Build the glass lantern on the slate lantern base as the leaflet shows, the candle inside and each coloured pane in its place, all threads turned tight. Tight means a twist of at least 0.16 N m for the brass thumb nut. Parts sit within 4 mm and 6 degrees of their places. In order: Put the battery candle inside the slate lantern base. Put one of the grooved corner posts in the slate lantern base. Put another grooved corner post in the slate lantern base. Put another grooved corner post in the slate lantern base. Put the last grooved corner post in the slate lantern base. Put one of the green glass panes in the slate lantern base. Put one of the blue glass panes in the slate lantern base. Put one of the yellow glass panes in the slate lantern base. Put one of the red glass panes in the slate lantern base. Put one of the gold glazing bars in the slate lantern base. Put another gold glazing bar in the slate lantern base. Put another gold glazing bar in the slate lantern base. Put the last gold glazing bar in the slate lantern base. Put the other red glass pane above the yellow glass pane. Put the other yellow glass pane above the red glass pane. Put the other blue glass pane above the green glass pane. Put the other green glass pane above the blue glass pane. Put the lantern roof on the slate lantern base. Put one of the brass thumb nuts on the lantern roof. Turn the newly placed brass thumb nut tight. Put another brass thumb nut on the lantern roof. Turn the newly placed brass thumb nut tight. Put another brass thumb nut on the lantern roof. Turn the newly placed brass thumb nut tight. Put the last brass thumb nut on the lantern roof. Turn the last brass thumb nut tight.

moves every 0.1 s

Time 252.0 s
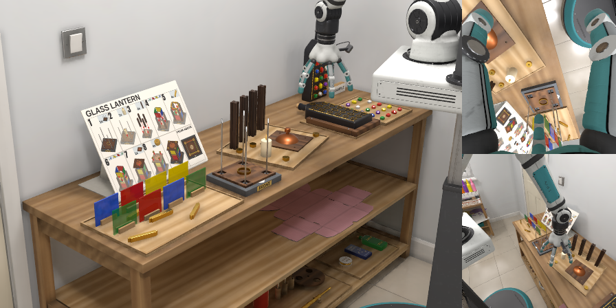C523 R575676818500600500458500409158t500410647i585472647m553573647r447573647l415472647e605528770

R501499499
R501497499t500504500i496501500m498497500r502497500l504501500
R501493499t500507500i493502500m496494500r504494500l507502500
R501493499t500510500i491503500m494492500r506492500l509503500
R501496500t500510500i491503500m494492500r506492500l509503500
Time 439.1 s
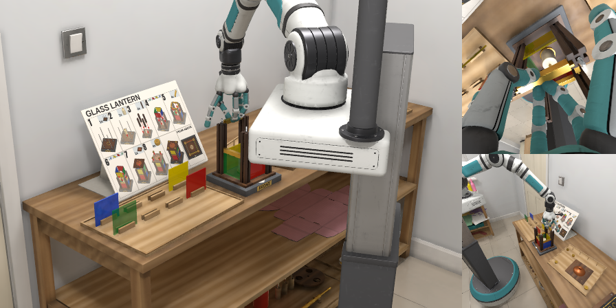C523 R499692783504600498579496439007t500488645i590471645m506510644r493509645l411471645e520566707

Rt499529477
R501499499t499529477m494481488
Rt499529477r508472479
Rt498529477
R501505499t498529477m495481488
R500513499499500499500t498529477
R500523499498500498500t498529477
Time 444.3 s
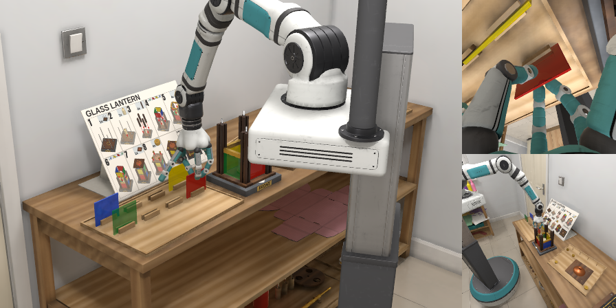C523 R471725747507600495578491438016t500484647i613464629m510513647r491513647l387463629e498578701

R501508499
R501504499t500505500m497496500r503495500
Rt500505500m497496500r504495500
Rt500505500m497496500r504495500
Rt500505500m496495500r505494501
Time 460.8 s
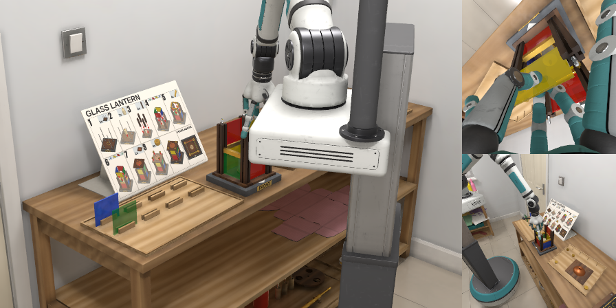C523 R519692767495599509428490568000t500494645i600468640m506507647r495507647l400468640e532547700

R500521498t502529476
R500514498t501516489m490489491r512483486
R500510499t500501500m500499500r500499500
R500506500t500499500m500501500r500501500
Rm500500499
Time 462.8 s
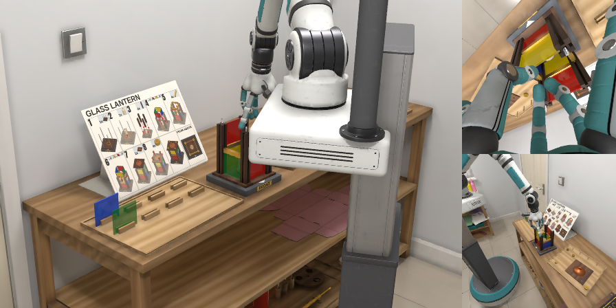C523 R517682766495599510428490568016t500484647i609465633m509513647r490513647l391465633e532543697

R476476484499499500500
R463486478
R454496472500499500500
R450503470500499500500
R450508469499499501500
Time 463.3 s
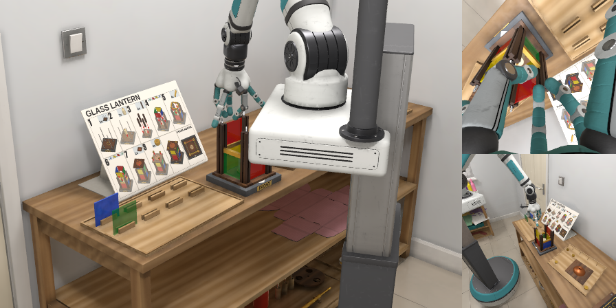C523 R495679752495599509427490567017t500483647i609465633m510514647r490513647l391465633e523536688

R450511470499498501500
R451513470
R451515470
R452517470499499501500
R452517471499498501500
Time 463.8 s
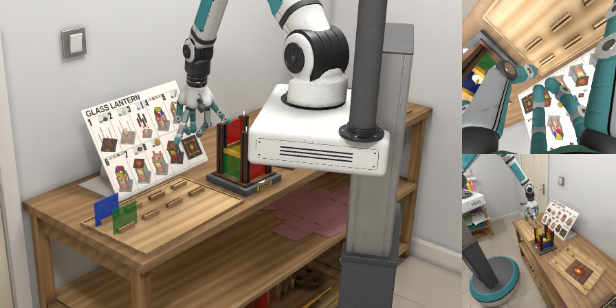C523 R469687736495600507425491566017t500483647i609465633m510514647r490513647l391465633e507540684

R453518471
R453519471500499501500
R453520471500499501500
R453520472500499501500
R453521472499499501500
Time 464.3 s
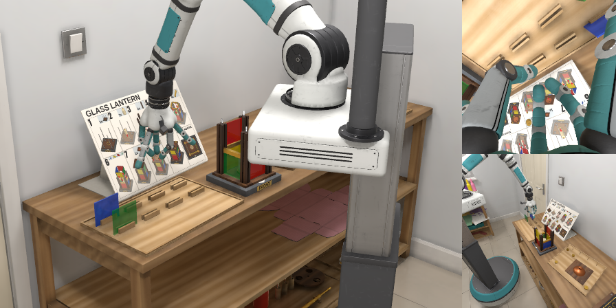C523 R442698720494600507424491564017t500483647i609465633m510514647r490513647l391465633e490550679

R454521472499498501500
R454522472
R454522472500499501500
R456521473500499501500
R461520476
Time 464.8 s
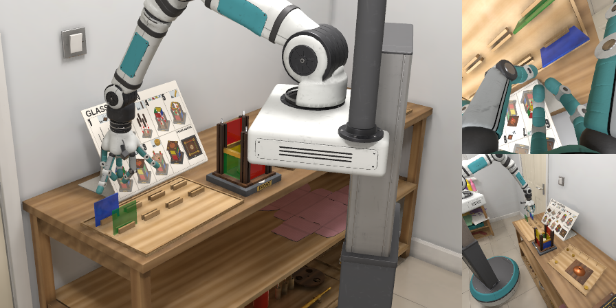C523 R418711705494600506423491563017t500483647i609465633m510514647r490513647l391465633e475564671

R470517481500499501500
R480513488
R489511494
R497512497
R500510499
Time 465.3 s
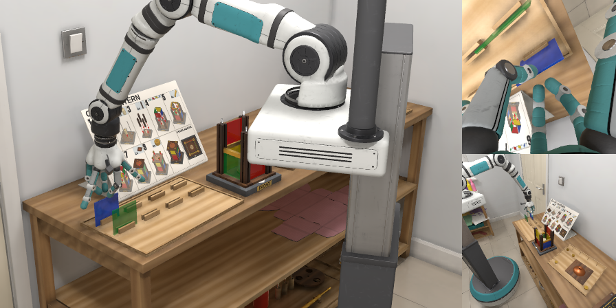C523 R410718700493600506422491562017t500483647i609465633m510514647r490513647l391465633e469574668

hold
hold
hold
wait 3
R501499501
hold
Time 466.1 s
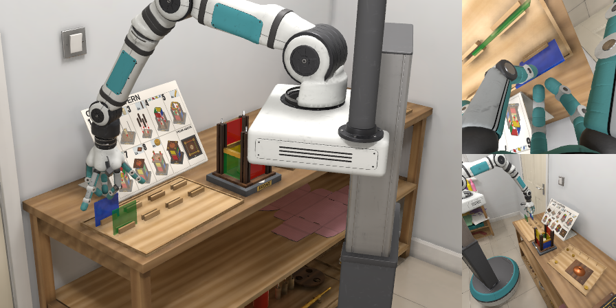C523 R410719700493600506422491562017t500483647i609465633m510514647r490513647l391465633e469575668

hold
hold
R502505500499500500500
R502510500
R501514500
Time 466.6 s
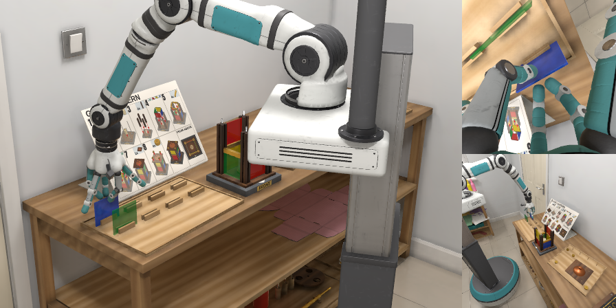C523 R410722700493600505422491562017t500483647i609465633m510514647r490513647l391465633e468577669

R500513500t500502500m499498500r501498500
R501512500t500505500m497496500r503496500
R501508500t500505500m497496500
R501504500t500505500m497495500r504496500
Rt500505500m497495500r504495500
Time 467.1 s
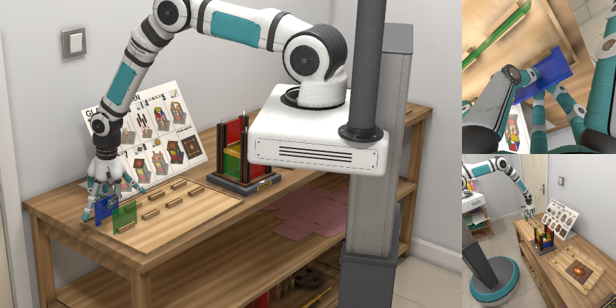C523 R410727700493600505422491562007t500489647i609465633m507509647r493509647l391465633e467582669

Rt500505500m496495500
Rt500505500m495494501r505494501
Rt500512492i502499498m491489492r509489492l498499498
Rt500523481i499500500m485481481r515481481l501500500
Rt500532471i497501503m480475471r520475471l503501503
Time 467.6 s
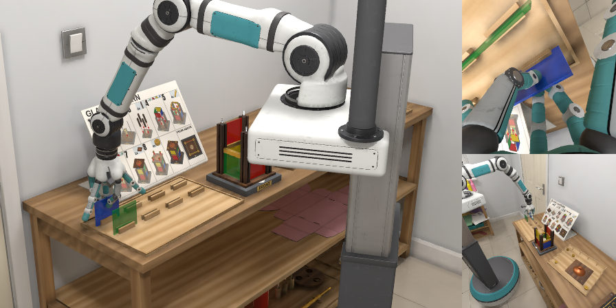C523 R410727700493600505422491562000t500493646i607465635m506506648r494506648l393465635e467582669

Rt500530473i495501504m481476474r519476474l505501504
R501497500t500529475i496501503m481475475l504501503
R501489500t500529476i496501503r518475476l504501503
R501480500i497501502l503501502
R502475500i497501502l503501502
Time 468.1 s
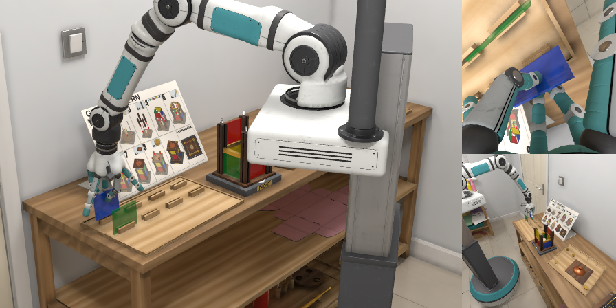C523 R410722700493600505422491562000t500494645i601467639m505507647r494507647l399467639e468578669

R503475501
R509480506500504500500i497501502l503501502
R517485512499509499500i496501502l504501502
R528484519499514499500
R535480525499518499500i497501502l503501502
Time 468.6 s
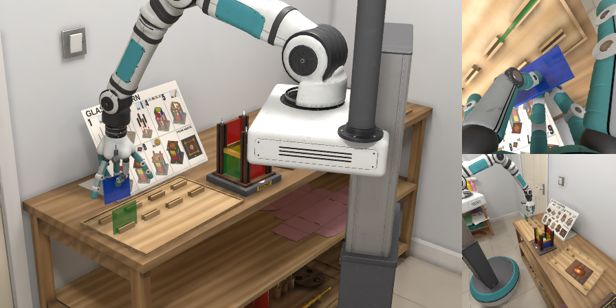C523 R417713705494600506430492571000t500494645i596468642m505507647r494507647l404469642e473568671

R541477528500521499500i496501502l504501502
R544476530500523499500
R545476531500523499500
R545476531500523499500i498501501l502501501
R545476531500523499500
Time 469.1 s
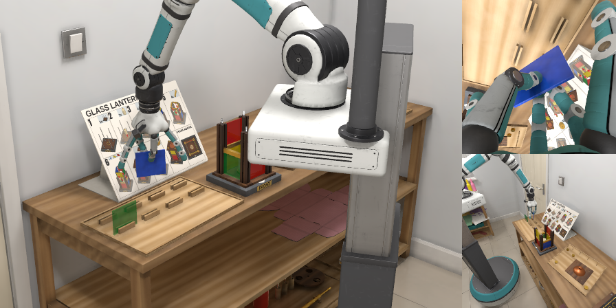C523 R440701722498600507465493594000t500494645i592470644m505507647r494507647l408470644e486555679

R545475531500523499500t500529475i498501501m482475476l502501501
R545475531501524499500
R545476531501524499500
R545476531501523499500
R546477531501523499500
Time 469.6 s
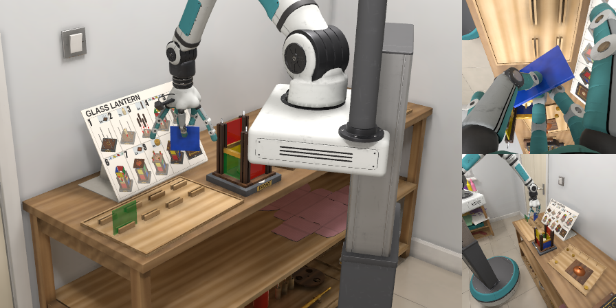C523 R466687742502600508513492599000t500494645i591470645m505507647r495507647l409470645e501545685

R545476531502523499500
R545476531502523499500
R545476530502523499500
R545477530502523499500
R541479527502521499500
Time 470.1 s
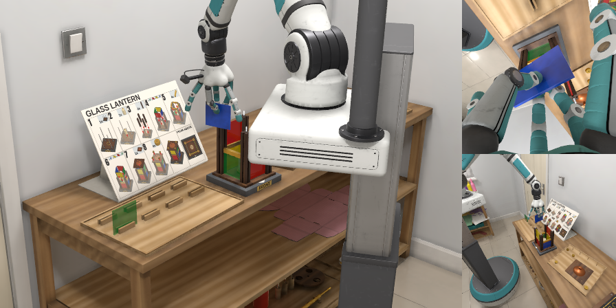C523 R490675759507599509554489584000t500494645i590471645m505507647r495507647l410471645e515540689

R535482523502518499500
R525488517502513499500
R517495510502509499500
R509504505501505500500i498501500r518476477l502501500
R503509501
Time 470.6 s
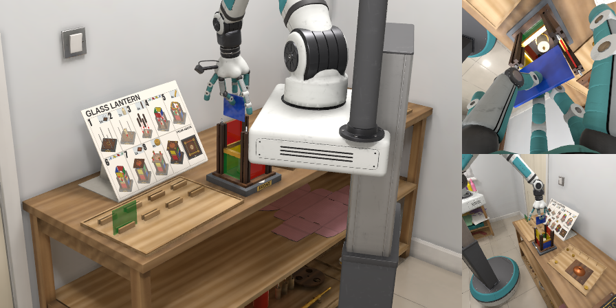C523 R500673766509599509568487572000t500494645i589471645m505507647r495507647l411471645e521540691

R500507499
hold
hold
hold
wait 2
R500499497
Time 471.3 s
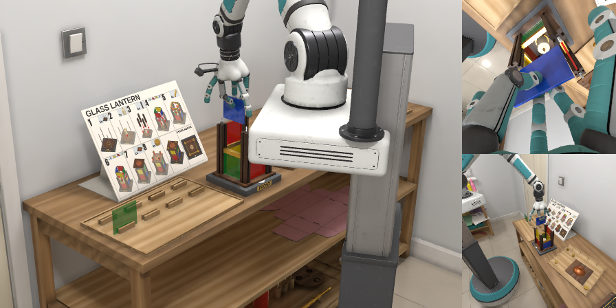C523 R500674766509599509568487572000t500494645i588471645m505507647r495507647l412471645e521541692

hold
hold
Rt500530474
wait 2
R501501499
R501503498
R501504498501499499500
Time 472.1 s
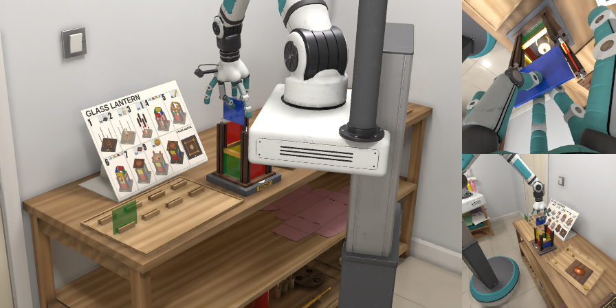C523 R500675766509599509568487572000t500494645i588471645m505507647r495507647l412471645e520541692

R500505498
R500505499
R501504499
R501504499
R501504499
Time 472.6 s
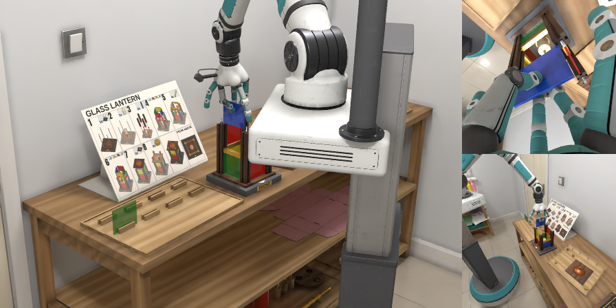C523 R500678766510599510567486573000t500494645i588471645m505507647r495507647l412471645e520543693

R501504499
R501505498
R501505498
R500504499
hold
